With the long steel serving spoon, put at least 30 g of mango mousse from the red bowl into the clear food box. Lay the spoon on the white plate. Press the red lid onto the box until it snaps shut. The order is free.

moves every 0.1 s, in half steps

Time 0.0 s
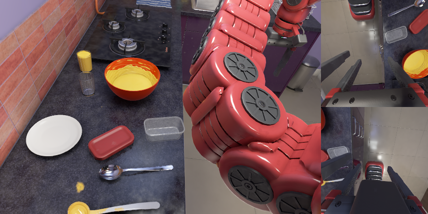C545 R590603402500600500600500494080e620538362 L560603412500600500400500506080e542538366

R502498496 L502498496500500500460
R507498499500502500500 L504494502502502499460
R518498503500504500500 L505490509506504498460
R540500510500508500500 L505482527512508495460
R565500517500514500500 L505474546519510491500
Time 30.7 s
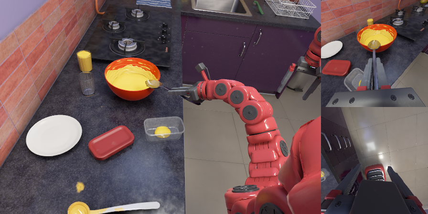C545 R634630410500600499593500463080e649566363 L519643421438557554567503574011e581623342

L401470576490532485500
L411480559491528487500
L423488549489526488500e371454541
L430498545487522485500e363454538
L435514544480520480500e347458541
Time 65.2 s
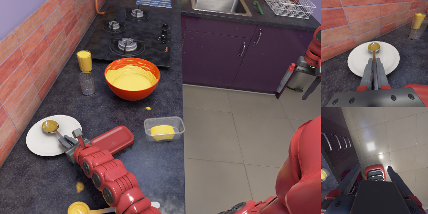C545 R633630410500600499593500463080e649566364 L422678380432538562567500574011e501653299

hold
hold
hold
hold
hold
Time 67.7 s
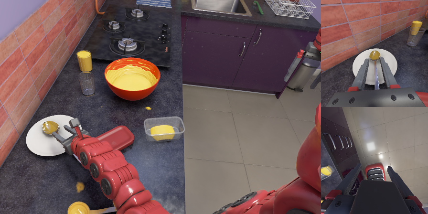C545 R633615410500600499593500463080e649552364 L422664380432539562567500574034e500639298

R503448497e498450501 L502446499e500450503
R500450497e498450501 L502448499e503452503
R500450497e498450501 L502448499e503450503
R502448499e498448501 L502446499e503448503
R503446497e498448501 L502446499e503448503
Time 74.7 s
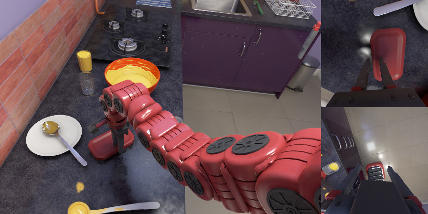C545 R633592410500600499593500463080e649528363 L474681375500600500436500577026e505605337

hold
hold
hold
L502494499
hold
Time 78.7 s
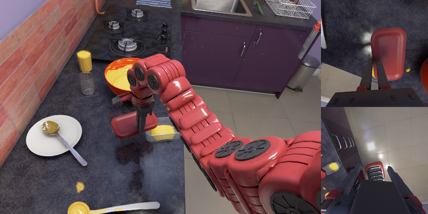C545 R633592410500600499593500463080e649528363 L496661383500600499455501590011e525598345

L619492526500536500500e604468518
Re497498503 L615494519499534498500e594468510
L600500514499530498500
L579504511500524500500
L553506506500518500500
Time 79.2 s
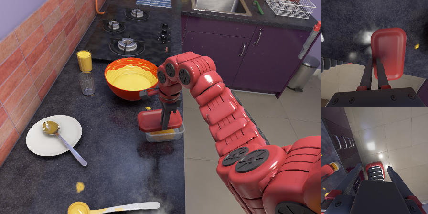C545 R634592410500600499593500463080e649528363 L517661388501600499476501597011e543593347

Re497498503 L531508502e517492498
hold
hold
hold
hold
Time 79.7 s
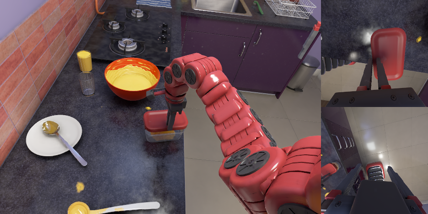C545 R633592410500600499593500463080e649528363 L520662388501600499480501598011e546592347

hold
hold
L503506497500500506500
L503512497499502511500
L505518496499502511500
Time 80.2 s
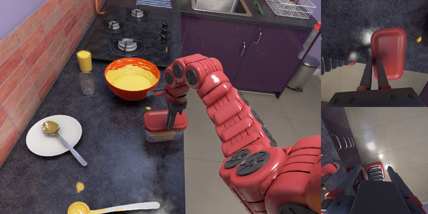C545 R633592410500600499593500463080e649528363 L520663388499600498480501598011e547593347

L503518495
L499514493
L495508494501500502500
L493504495504500499500
L496504495509500498500
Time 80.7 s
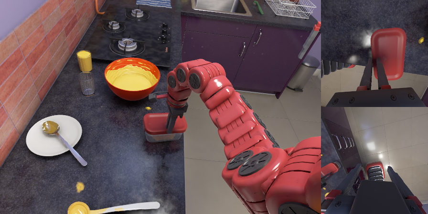C545 R633592410500600499593500463080e649528363 L520666388495600499481501598011e549595346

L499506496514500495500
L500508497516500494500
L500510497514500495500
L500512497
L500510500
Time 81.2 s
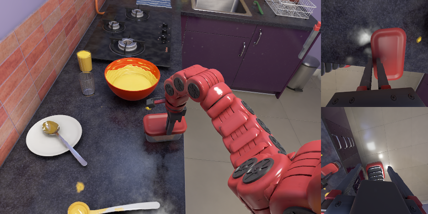C545 R633592410500600499593500463080e649528363 L520668388498600507481493598011e550597342

L497504503
L498500504
L500498503497500500500
L501498502492500499500
L502500499487500498500
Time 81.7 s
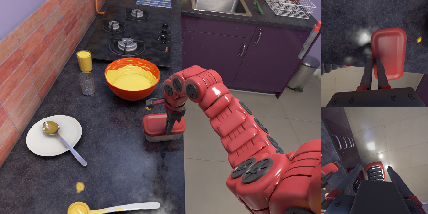C545 R633592410500600499593500463080e649528363 L520669388499600507481493598011e549598343

L500502497486500496500
hold
L499500498
L499498498497500500500
hold
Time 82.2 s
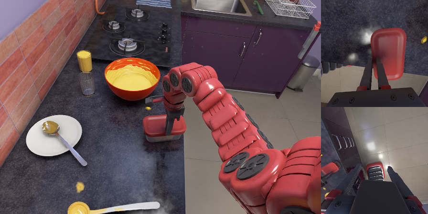C545 R633592410500600499593500463080e649528363 L520670388500600500481501598011e544597346

hold
hold
hold
hold
hold
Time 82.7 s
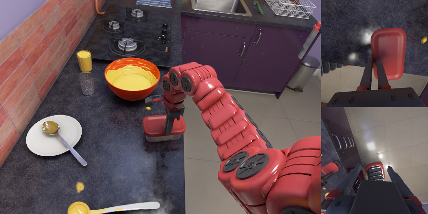C545 R633592410500600499593500463080e649528363 L520670388500600499481501598011e544597346

L500498497
hold
hold
L500498497500500500509
hold
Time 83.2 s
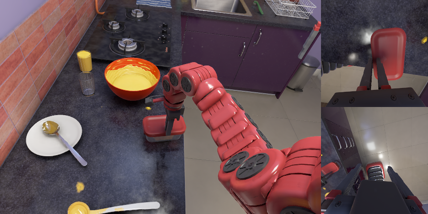C545 R633592410500600499593500463080e649528363 L520670388500600499481501598011e544597346

hold
hold
hold
hold
L500492497
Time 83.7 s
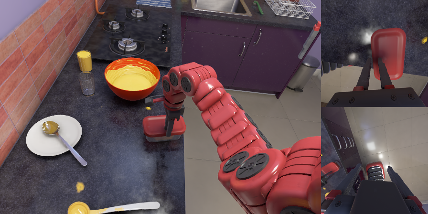C545 R633592410500600499593500463080e649528363 L520670388500600499481501598020e544597346

L500488500
L498480510
L494476524
L492474539
L490476549502500499500
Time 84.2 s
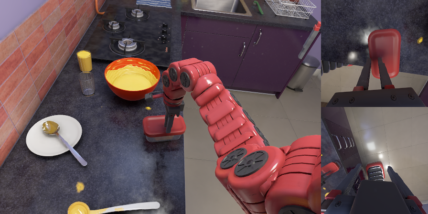C545 R633592410500600499593500463080e649528363 L519667390500600499481501598020e542594348

L490482549
L490488538
hold
L497496508
hold
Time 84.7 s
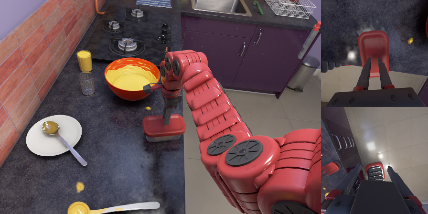C545 R633592410500600499593500463080e649528363 L517665399500600499481501598020e533590352

hold
hold
hold
L500500497500500500480
L500504497
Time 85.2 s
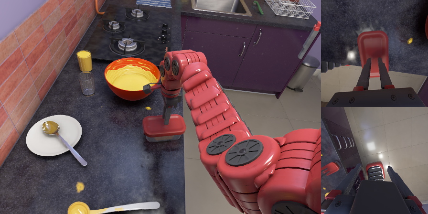C545 R633592410500600499593500463080e649528363 L517665399501600499481501598020e533590352

L500510497
L500516497
L499520496
L500522497
L500518497
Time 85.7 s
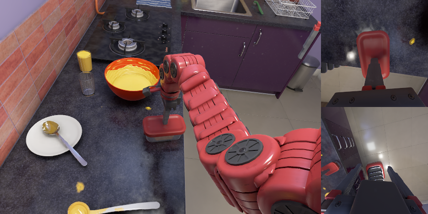C545 R633592410500600499593500463080e649528363 L517668399501600499481501598000e532592352

L500514497
hold
hold
hold
L500502497
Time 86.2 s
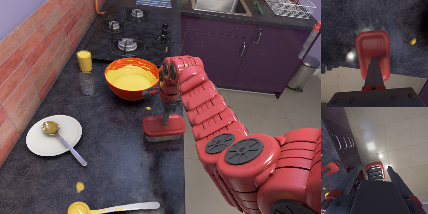C545 R633592410500600499593500463080e649528363 L517670399501600499481501598000e531592352

L500506497
L500512497
L500516497
L500522497
L502526496
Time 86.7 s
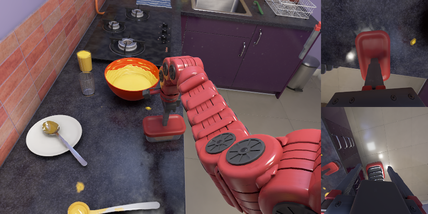C545 R634592409500600500593500463080e649528363 L517670399500600500481500598000e530592352

L502530496
L502532496
hold
hold
hold
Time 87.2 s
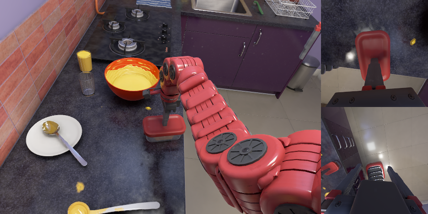C545 R634592409500600500593500463080e649528364 L517670399500600500481500598000e530592353

L500536494
L499538496
L499540496
L499542496
L499544496
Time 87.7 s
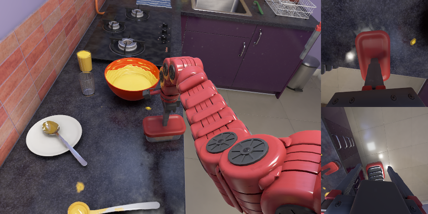C545 R634592409500600500593500463080e649528364 L517671399500600500481500598000e529592353

hold
hold
hold
L500536494
L500528494
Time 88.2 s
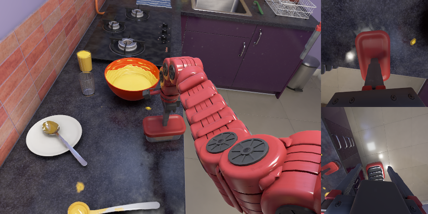C545 R634592409500600500593500463080e649528364 L517671399500600500481500598000e529592353

L500510494
L500490497500500500500
L497464503503500500500e516486494
L495438512510500502500e522476494
L491414526518500505500
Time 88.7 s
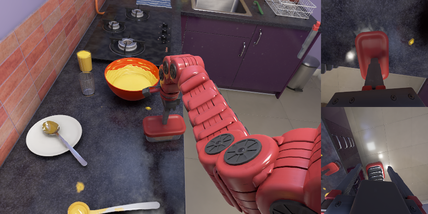C545 R633592410500600499593500463080e649528363 L517669400500600500481500598000e532591352

L490406540525500507500
L486412547529498509500e534478502
R500500497 L485422550529500509500e531486505
L487440543525500507500
L489456533518500505500
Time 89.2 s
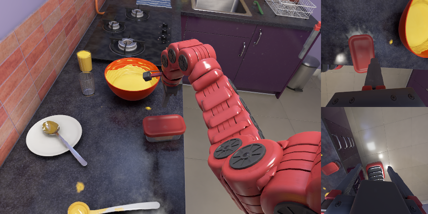C545 R633592410500600499593500463080e649528363 L514652409495598518481481596000e539587351

L495474518
L497484508505500503500
hold
hold
hold
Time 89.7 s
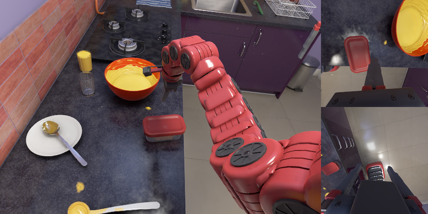C545 R633592410500600499593500463080e649528363 L514648411494597523482477595000e540586351

hold
L500498497500500500540
L500498497500500500540
L500498497500500500540
L500498497500500500540
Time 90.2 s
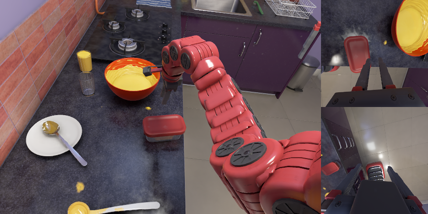C545 R633592410500600499593500463080e649528363 L514649411494597523482477595030e540586351

L500498497500500500540
hold
hold
hold
hold
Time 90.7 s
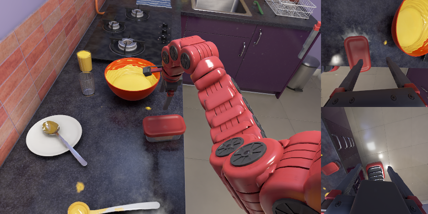C545 R633592410500600499593500463080e649528363 L513649411494597522482477596070e540586351

hold
hold
hold
hold
hold
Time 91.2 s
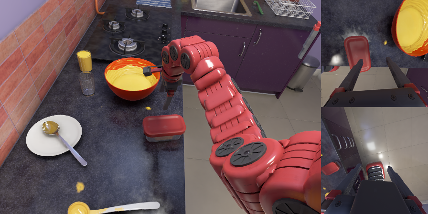C545 R633592410500600499593500463080e649528363 L513649411494597522482477596070e540586351

hold
hold
hold
hold
hold
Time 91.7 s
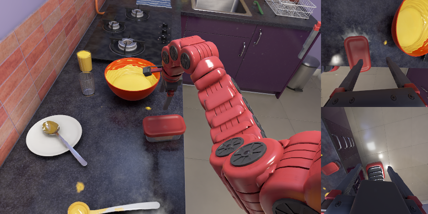C545 R633592410500600499593500463080e649528363 L513649411494597522482477596070e540586351

hold
hold
hold
hold
hold
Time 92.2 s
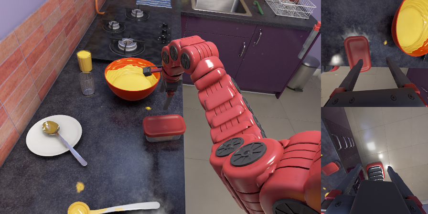C545 R633592410500600499593500463080e649528363 L513649411494597522482477596070e540586351

done
